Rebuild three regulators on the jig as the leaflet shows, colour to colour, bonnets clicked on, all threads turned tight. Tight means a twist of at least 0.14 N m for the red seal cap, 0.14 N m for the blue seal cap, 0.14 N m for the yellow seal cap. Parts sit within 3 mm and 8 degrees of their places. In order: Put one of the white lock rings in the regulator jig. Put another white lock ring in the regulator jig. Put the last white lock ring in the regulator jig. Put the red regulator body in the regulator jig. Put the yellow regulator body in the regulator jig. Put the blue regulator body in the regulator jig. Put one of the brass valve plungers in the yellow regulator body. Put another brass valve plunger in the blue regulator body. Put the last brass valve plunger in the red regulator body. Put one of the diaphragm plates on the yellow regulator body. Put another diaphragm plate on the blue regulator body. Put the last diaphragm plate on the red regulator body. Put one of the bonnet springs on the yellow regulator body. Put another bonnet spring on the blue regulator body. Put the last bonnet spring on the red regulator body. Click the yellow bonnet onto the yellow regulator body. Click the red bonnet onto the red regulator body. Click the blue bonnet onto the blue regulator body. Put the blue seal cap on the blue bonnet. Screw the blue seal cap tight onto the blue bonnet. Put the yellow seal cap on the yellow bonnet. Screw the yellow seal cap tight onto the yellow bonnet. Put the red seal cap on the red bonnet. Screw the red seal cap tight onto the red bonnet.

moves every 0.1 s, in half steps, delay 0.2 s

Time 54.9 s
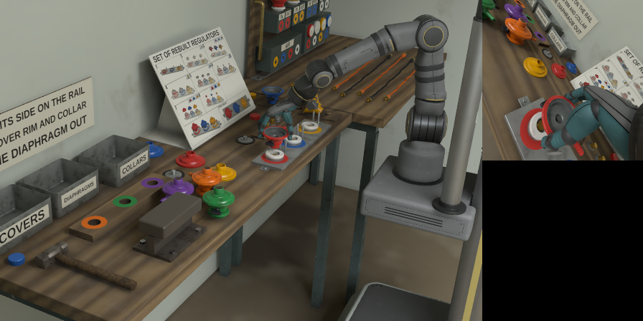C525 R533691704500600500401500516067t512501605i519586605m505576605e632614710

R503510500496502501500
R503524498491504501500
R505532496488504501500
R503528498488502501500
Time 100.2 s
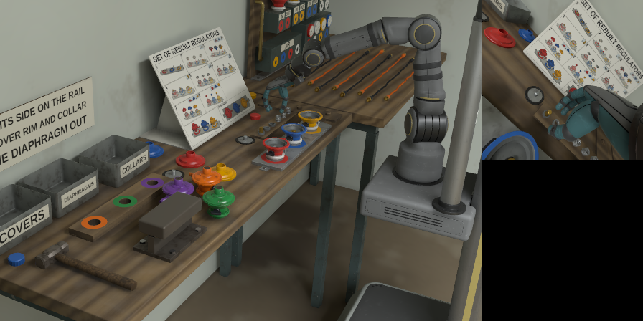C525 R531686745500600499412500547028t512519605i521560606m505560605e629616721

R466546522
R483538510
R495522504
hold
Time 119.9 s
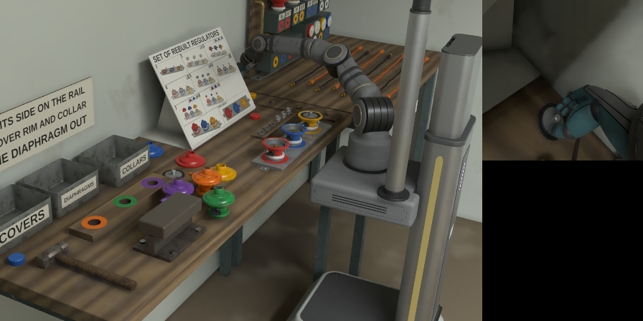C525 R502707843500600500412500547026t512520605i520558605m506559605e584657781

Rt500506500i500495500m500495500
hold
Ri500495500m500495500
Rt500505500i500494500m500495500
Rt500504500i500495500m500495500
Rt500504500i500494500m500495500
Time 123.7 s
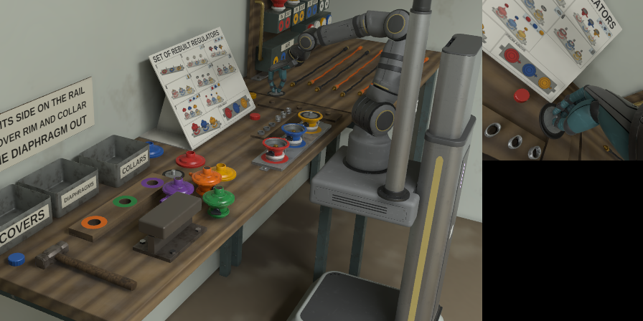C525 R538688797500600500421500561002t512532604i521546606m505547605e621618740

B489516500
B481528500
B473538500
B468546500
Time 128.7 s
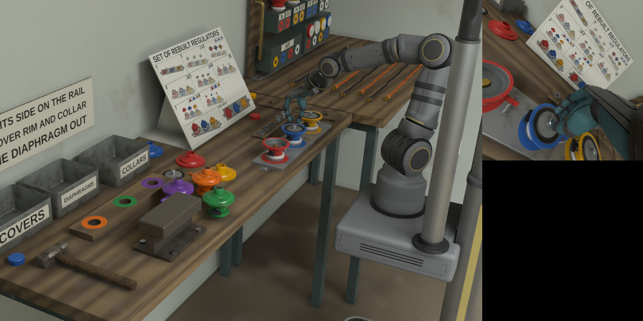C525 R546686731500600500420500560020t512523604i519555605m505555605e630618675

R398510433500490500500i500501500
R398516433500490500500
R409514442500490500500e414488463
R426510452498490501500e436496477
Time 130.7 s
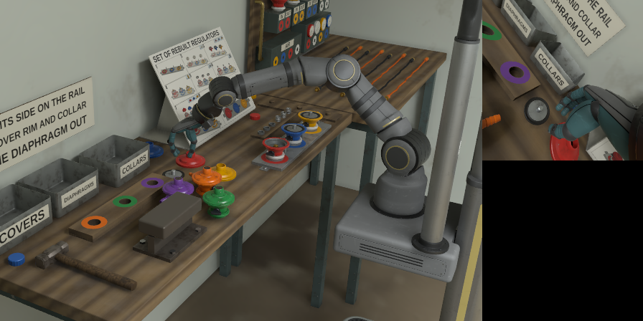C525 R465697678501600500405501532026t513520605i520558606m505559605e568639681

hold
R497500500
hold
hold
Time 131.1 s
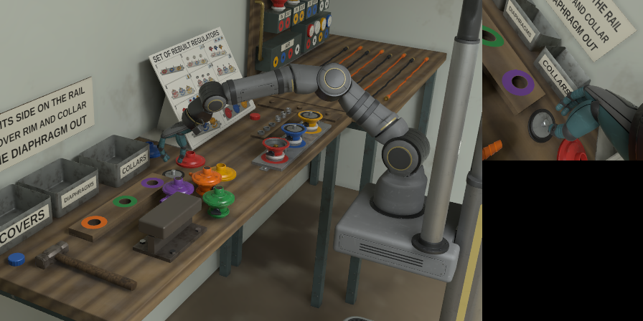C525 R462698676500600500405500531026t513520605i520558606m505559605e565642680

R502518499e499508508
R502536499
R502546499
R500538500
R502524499
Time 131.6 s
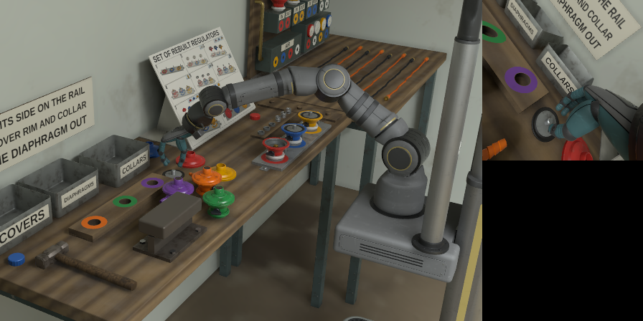C525 R462703676500600500405500531026t513520605i520558606m505559605e565643681

R501514502
hold
hold
hold
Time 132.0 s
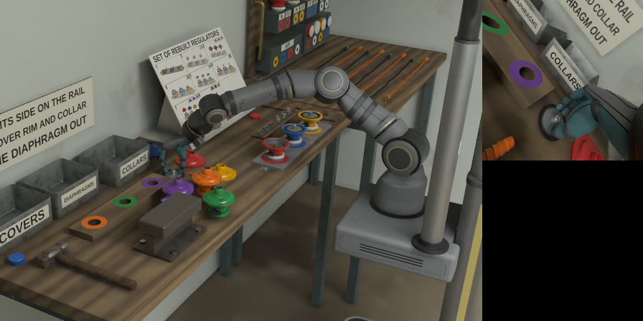C525 R462707676500600500405500531026t513520605i520558606m505559605e564644681

Rt500503500i500496500m500498500
Rt500506500i500494500m500496500
Ri500494500
Rt500505500i500494500m501496500
Rt500505500i500494500m501496500
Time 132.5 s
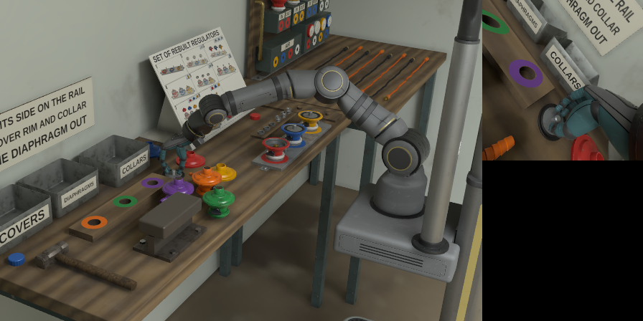C525 R462707676500600500405500531017t513524605i520553606m505556605e564644681

Rt500504500i500494499m500496500
Rt500505500i500493499m500495500
Rt500505500i500494500m500495500
Rt500500499i499500500m500495500
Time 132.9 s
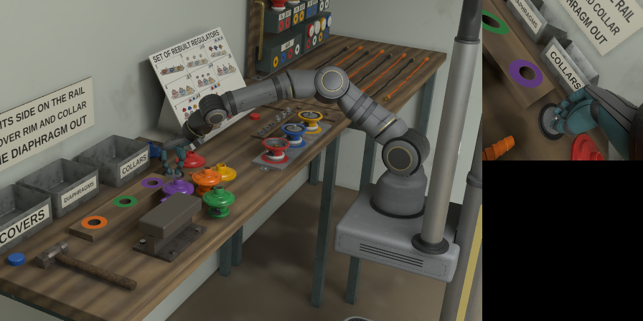C525 R462707676500600500405500531008t513529605i520547605m505551605e564644681

Rt501504499i499498499m500499500
Rt501511497i499495498m499497498
Rt502514495i499494497m499496497
R501496502t501513496
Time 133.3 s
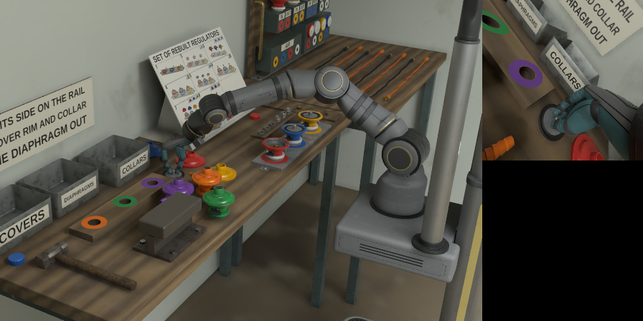C525 R462707676500600500405500531005t513530605i520546606m505549605e564644681

R501482502i498494498m500494497
R500464500m500493497
R500436500
R500412500
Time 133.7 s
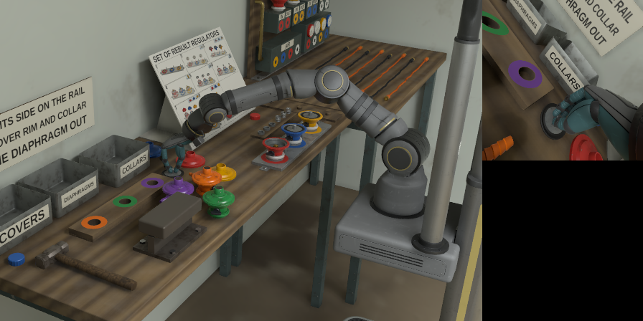C525 R462704676500600500405500531002t512532604i520544605m505550605e565643681

R501390502
R508382504500498500500
R536400516500496500500t501512496m500492497
R568430530500496500500
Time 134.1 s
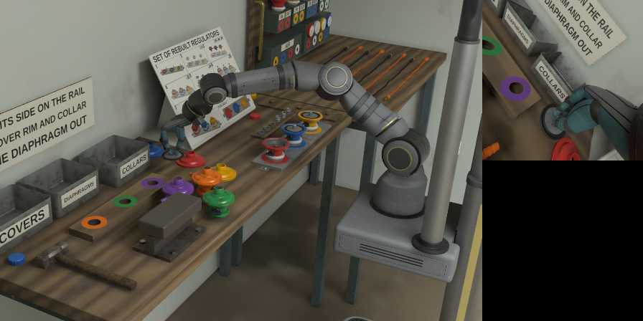C525 R462687676500600500405500531002t512532604i520544605m505550605e566640679

R599468542500494500500e597430536
R613496547499492498500t502514495i499494497m500491496
R619512550499490498500t502515494i498493497
R621518551499490498500
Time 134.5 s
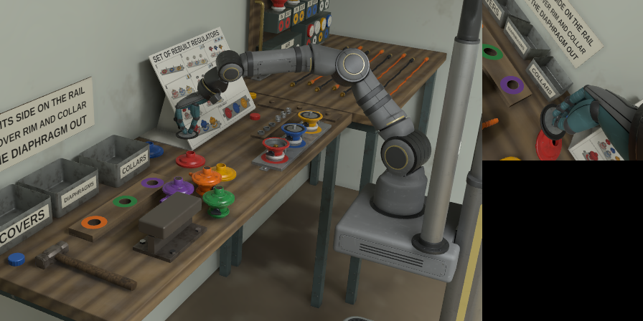C525 R476679682499600500404499527002t512532604i520543605m505550605e581629684

R622518550499490498500i498495498m499490495
R622518550499490498500e607464485
R621518551500490497500e606474486
R621520551500490497500e605488499
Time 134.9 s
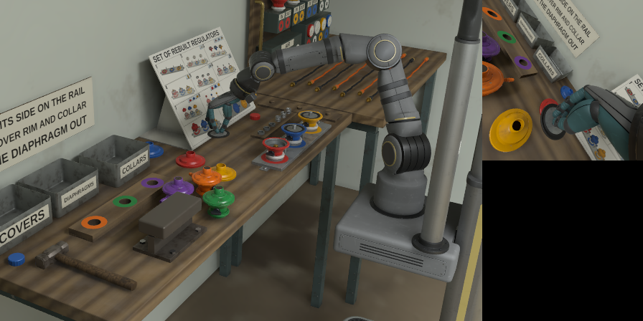C525 R498682690499600500402499521001t512533604i519543605m504550605e601620682

R621520551499492498500e607502515
R617518549499492498500
R606514545498492501500
R588514537500494500500
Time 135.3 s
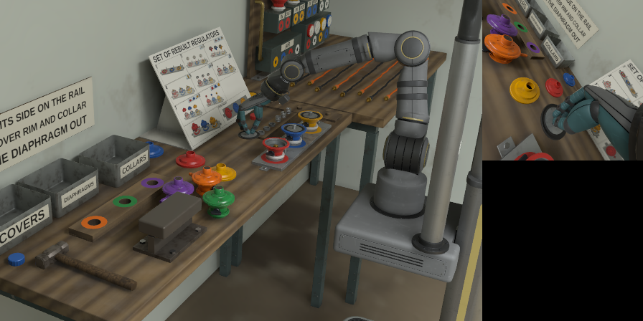C525 R519685699500600500401500516001t512533604i519543605m504550605e620619683

R564512528
R540512518
R519508509t500514495
R508504504
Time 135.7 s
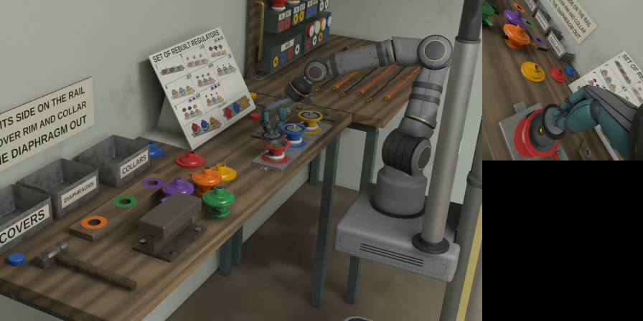C525 R532688704500600500401500514001t512533604i519543605m504550605e633623686

hold
hold
hold
R500508497
R502516496t500509497i500498499m501491496
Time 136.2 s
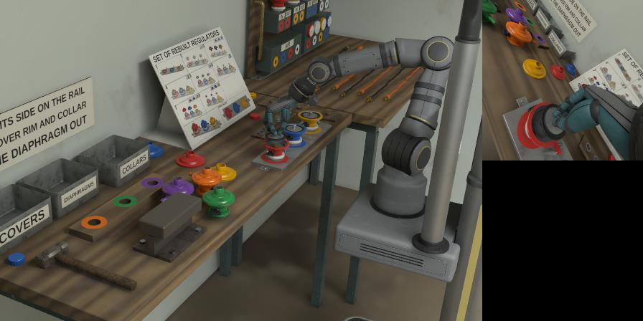C525 R533688705500600500401500514001t512532604i519542605m504550605e634624686

R502522496
R500522497
R499518498
R500514500
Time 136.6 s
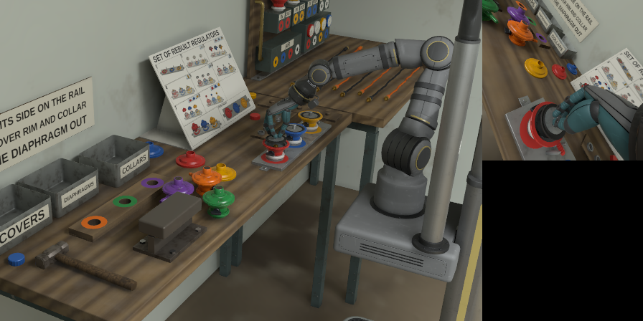C525 R533691704500600500401500514002t512532604i520542605m506550605e633623686

R498510501
R498508501
hold
hold
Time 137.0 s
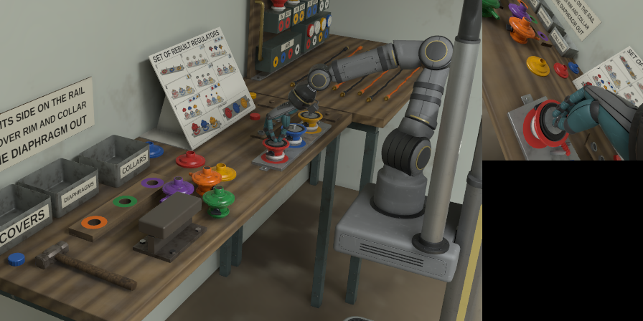C525 R533693704500600500401500514002t512532604i520542605m506550605e632623686

Rt501512495
Rt501514495i499498499m499490495
Rt502516494i499497499m499489494
Rt501512496i499498499m499491496
R501500502t500504499i500499500m500497499
R501498502t500499500i500501500m500501500
Rt500498500i500502500
R498494501t500498500i500502500m500502500
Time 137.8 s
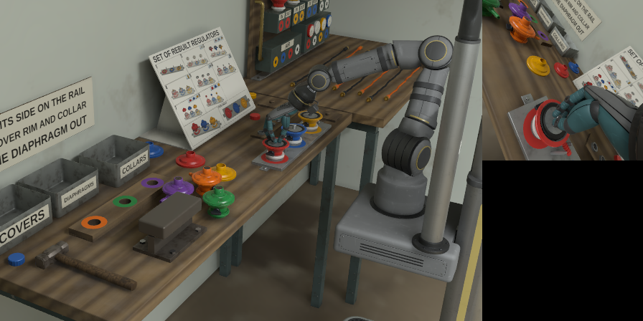C525 R533693704500600500401500514003t512531604i520542605m506551605e633623686

R498482504t500498500i500503500m500502500
R499464508t500495500i501508500m500505500
R503448528500506500500t501490500i500515501m500510500
R507440554500510500500t501489500i500515501
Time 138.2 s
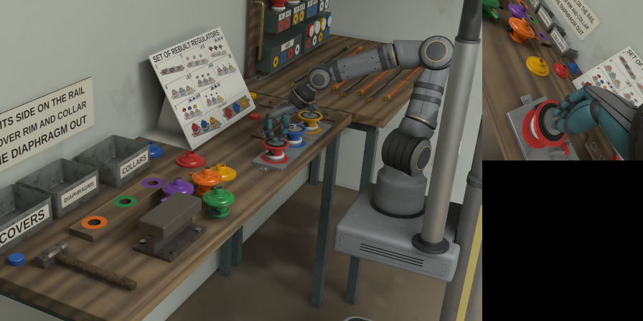C525 R533691704500600500401500514009t512528605i520546604m506554606e633623686

R510452586500516500500m500505500
R513474611500518500500
R515496624500522500500i500502500
R517508630500524500500
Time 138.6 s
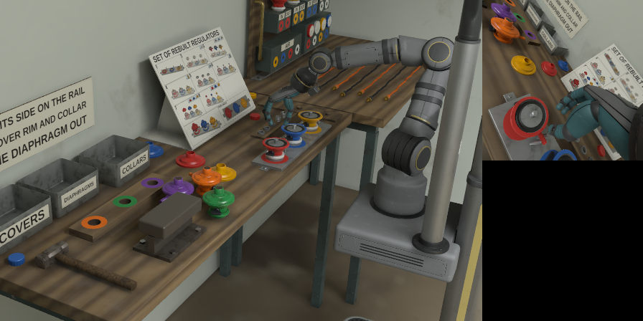C525 R536682720500600500403500523031t512518605i520561605m506562606e634625688

R517512630500524500500
R517514630502526499500
R516514629502526499500
R515514630502526499500
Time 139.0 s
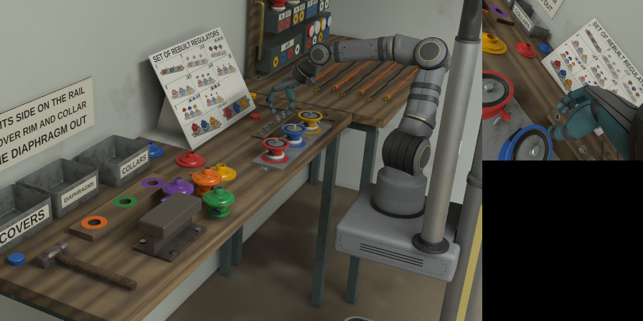C525 R538684740500600499407500536032t512517605i520562605m506562606e631627694

R515514630501526502500
R516516632503524500500
R516520629503524500500
R515524624502522499500e466556556
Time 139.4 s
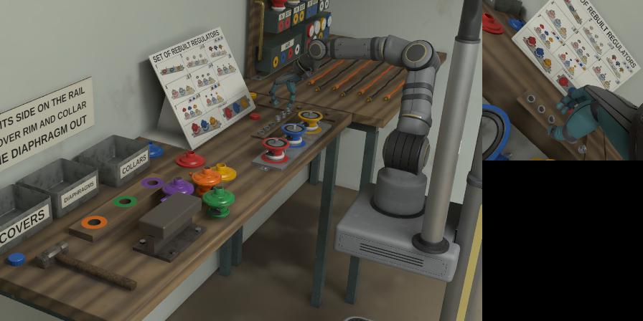C525 R541687763500600499413500550032t512517605i520562605m506562606e625632703

R512530609500518500500e469558552
R511534591501514502500
R506534560503508500500
R505530534
